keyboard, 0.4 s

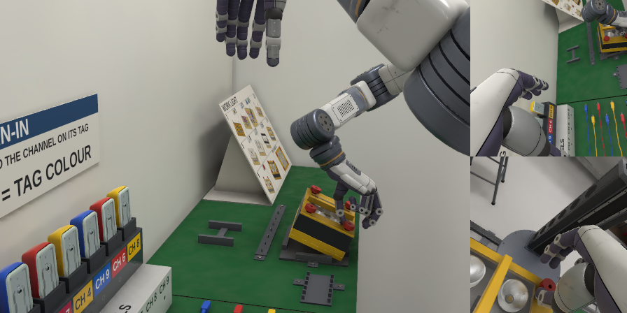R 268 445 1182, -3 100 0, 97 3 -23, 33, tips 11 24 124, 24 71 125, 7 72 125, -10 40 66, -21 39 60. L 35 60 778, 0 100 0, 22 0 -98, 96, tips 15 12 123, 21 -106 124, 4 -106 125, -13 -107 122, -28 -104 102. Base. Camera 538, 0 25 97, 100 -2 0

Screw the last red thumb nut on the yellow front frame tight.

R> a33 s2 q1 l1 x9 thumb 2 -2 1
